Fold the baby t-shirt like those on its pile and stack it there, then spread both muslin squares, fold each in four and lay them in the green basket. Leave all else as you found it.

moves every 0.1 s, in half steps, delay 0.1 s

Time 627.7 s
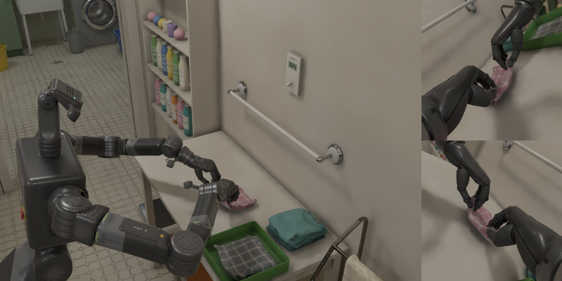C530 R508756583507595531541469585000t518546621i522561626m504559626r487553622l472554610e478713470 L496756605529595487407532520000t517455621i522441626m503442626r487448622l472447610e389733647

R507448506 L511448506501500504500
R505446505496500501500 L507448504501500506500
R504448503495500503500 L504448501503500507500
R502446500 L502448500
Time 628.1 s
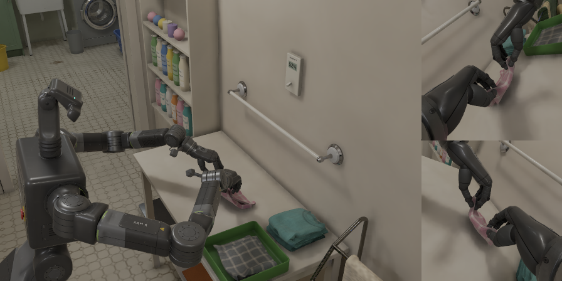C530 R510746584506596528542472587000t518546621i522561626m504559626r487553622l472554610e480707473 L498746606526596487406528520000t517455621i522441626m503442626r487448622l472447610e394727647

R500448500 L502446500
R498448500 L500446500
R498446500 L500444500
R496444499498500500500e503468505 L498446500e513468505
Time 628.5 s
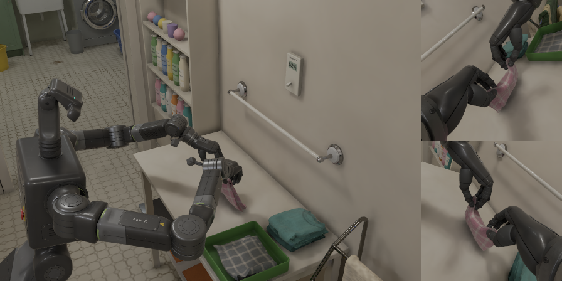C530 R510734584505596527542474587000t518546621i522561626m504559626r487553622l472554610e481701474 L499734606524596488406526520000t517455621i522441626m503442626r487448622l472447610e398720648

R496444499 L498444500
R498442500 L498444502
R498442500 L498442500
R498440500 L498442500
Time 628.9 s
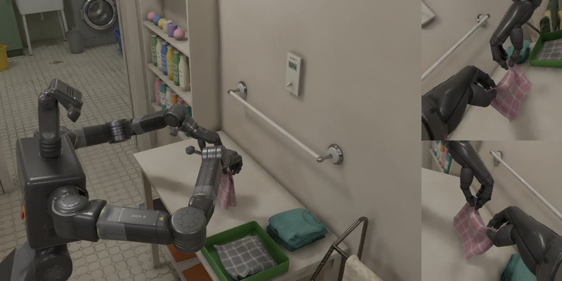C530 R510723584505596526542475587000t518546621i522561626m504559626r487553622l472554610e481695475 L499723607524596488406526520000t517455621i522441626m503442626r487448622l472447610e400714648

R498446500 L498444500
R498464500 L498462500
R498484500 L498484500
hold
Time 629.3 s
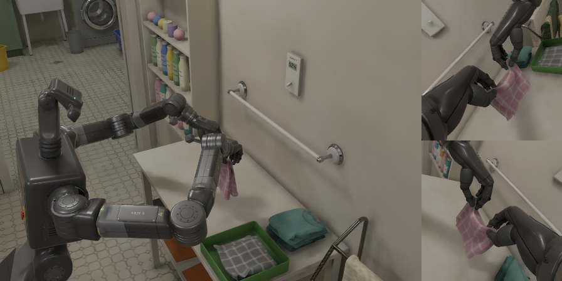C530 R510714584505596526542475587000t518546621i522561626m504559626r487553622l472554610e481692476 L499714606524596488406526520000t517455621i522441626m503442626r487448622l472447610e402710648

hold
hold
hold
hold
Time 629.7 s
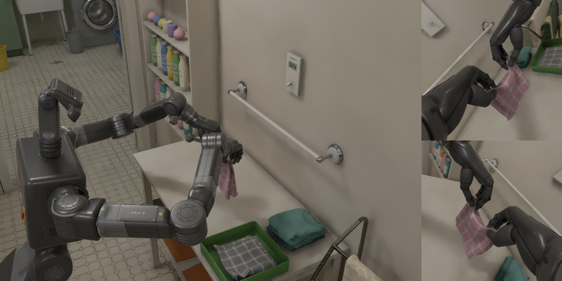C530 R510714584505596526542475587000t518546621i522561626m504559626r487553622l472554610e481692476 L499714606524596488406526520000t517455621i522441626m503442626r487448622l472447610e402710648

hold
hold
hold
hold
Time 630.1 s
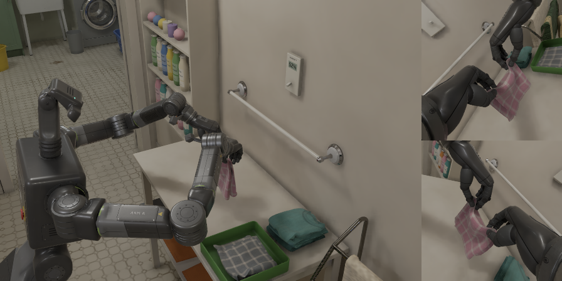C530 R510714584505596526542475587000t518546621i522561626m504559626r487553622l472554610e481692476 L499714606524596488406526520000t517455621i522441626m503442626r487448622l472447610e402710648

hold
hold
hold
hold
